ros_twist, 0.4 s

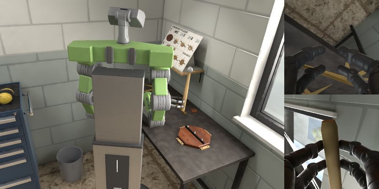R 299 -398 1020, -18 -98 0, 97 -17 -20, 17, tips 19 -16 146, 18 16 145, -18 19 146, -18 -14 146. L 438 72 937, 32 -11 -94, 35 94 1, 20, tips 18 18 147, 18 -18 146, -18 -18 146, -18 18 146. Base. Camera -1154 -162 1864, 88 4 -48, 7 -100 5

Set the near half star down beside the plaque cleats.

right_twist: {linear: {x: -0.007, y: -0.003, z: 0.001}, angular: {x: 0.00, y: 0.00, z: 0.00}}
right_gripper: {position: 0.002}
right_thumb: {thumb_x: 0.000, thumb_y: 0.000, thumb_z: 0.000}
right_index: {index_x: 0.000, index_y: 0.000, index_z: 0.000}
right_middle: {middle_x: 0.000, middle_y: 0.000, middle_z: 0.000}
right_ring: {ring_x: 0.000, ring_y: 0.000, ring_z: 0.000}
left_twist: {linear: {x: -0.007, y: -0.002, z: 0.003}, angular: {x: 0.00, y: -0.01, z: 0.00}}
left_gripper: {position: 0.020}
left_thumb: {thumb_x: 0.000, thumb_y: 0.000, thumb_z: 0.000}
left_index: {index_x: 0.000, index_y: 0.000, index_z: 0.000}
left_middle: {middle_x: 0.000, middle_y: 0.000, middle_z: 0.000}
left_ring: {ring_x: 0.000, ring_y: 0.000, ring_z: 0.000}
cmd_vel: {linear: {x: 0.044, y: 0.022}, angular: {z: -0.078}}
